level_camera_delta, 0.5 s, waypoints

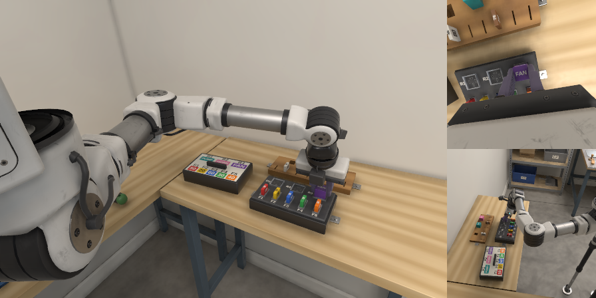R 224 431 540, 19 94 28, 83 0 -55, 27. Camera 496, -4 47 88, 100 8 0

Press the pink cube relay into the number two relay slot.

R500496500500500501517
